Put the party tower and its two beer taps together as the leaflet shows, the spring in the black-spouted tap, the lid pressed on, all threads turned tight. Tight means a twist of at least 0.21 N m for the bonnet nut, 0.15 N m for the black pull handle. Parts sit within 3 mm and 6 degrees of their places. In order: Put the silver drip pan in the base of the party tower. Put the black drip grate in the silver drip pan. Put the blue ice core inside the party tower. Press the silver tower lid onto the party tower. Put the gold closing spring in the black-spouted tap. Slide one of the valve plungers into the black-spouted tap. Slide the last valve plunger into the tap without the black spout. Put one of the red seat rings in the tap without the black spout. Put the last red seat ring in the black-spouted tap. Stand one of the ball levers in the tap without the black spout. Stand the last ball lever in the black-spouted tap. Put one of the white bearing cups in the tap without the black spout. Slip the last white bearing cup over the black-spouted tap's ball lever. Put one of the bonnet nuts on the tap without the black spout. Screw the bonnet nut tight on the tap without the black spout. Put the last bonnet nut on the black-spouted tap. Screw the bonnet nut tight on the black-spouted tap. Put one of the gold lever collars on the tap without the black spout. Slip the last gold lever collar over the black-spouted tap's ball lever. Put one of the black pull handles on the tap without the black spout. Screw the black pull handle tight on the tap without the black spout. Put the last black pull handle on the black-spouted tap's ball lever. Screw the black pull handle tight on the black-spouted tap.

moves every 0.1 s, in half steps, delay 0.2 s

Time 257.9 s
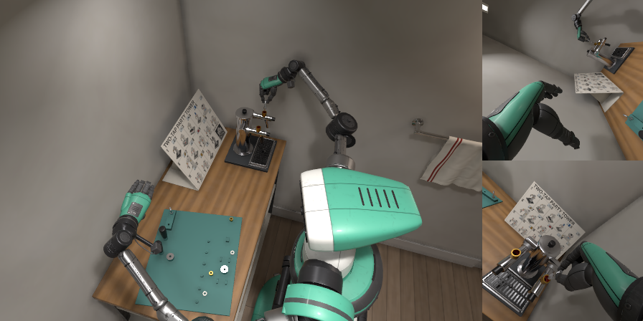C550 R533750550492600500401493512000t515537624i516554626m506545564r490543556l478542551e604728483 L423734398476576560462549422096t515512623i521394624m504394625r487393622l472396602e479737297

hold
R500502500
R500500500
hold
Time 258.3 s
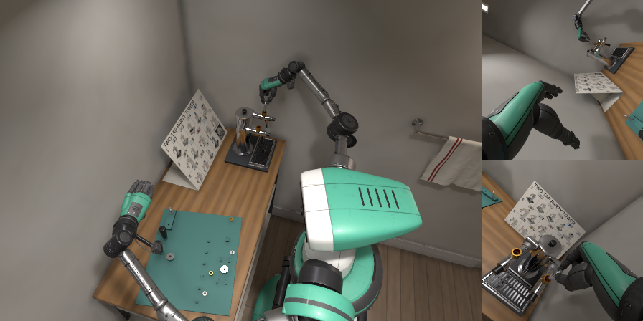C550 R533751550492600500401492512000t515537624i516554626m506545564r490543556l478542551e604728483 L423734398476576560462549422096t515512623i521394624m504394625r487393622l472396602e479737297

hold
hold
R500504500t501508498i502489496
R500508500
R500512500
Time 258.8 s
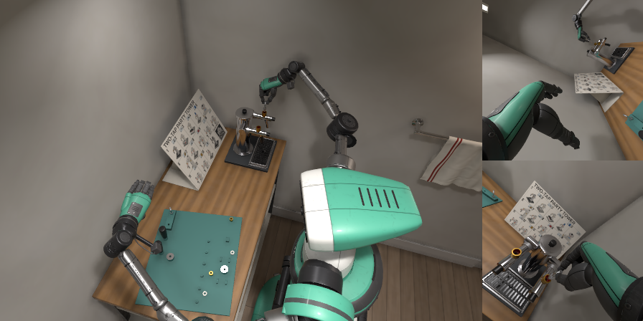C550 R533751550492600500401492512000t515537624i516554626m506545564r490543556l478542551e604728483 L423734398476576560462549422096t515512623i521394624m504394625r487393622l472396602e479737297

R500512500
R500514500
R502512499i501491497
R502510499
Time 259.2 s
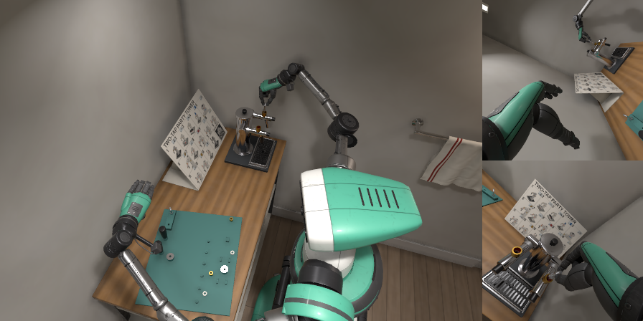C550 R533754550492600500401493511000t515536625i517553626m506545564r490543556l478542551e605727483 L423734398476576560462549422096t515512623i521394624m504394625r487393622l472396602e479737297

R500508500
R500506500
R499504498
R499504498
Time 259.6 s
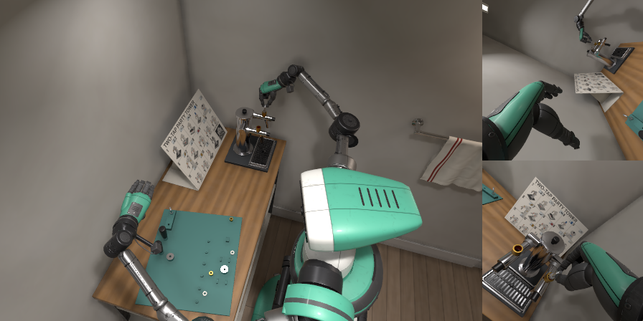C550 R533756550492600500401492512000t515536625i516554626m506545564r490543556l478542551e606727483 L423734398476576560462549422096t515512623i521394624m504394625r487393622l472396602e479737297

R500506500
R500506500
R500508500
R500510500
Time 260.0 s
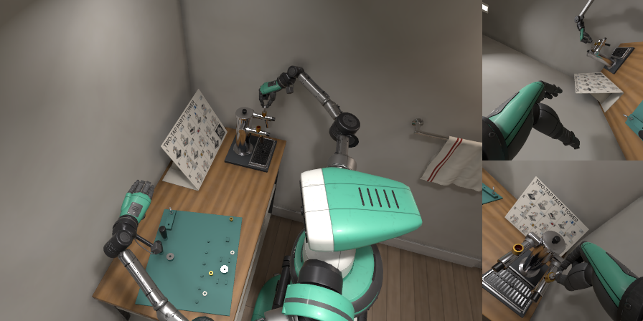C550 R533757550492600500401492512000t515536625i516554626m506545564r490543556l478542551e606727483 L423734398476576560462549422096t515512623i521394624m504394625r487393622l472396602e479737297

R500512500
R501512502
R501512502
hold
